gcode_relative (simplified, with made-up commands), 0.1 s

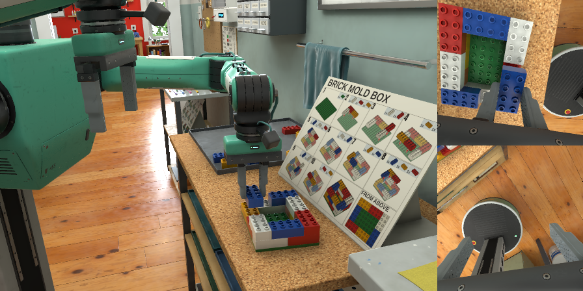R 382 -241 306, 0 0 -100, 0 -100 0, 110. L 572 -51 86, -1 0 -100, -95 -30 1, 30. Base. Camera 649 -786 451, -18 92 -33, 98 18 -5

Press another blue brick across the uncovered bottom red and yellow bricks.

T2 G91 G1 X-0.1 Y-0.3 Z-2.1 A0.0 B0.0 C0.0 S0.0
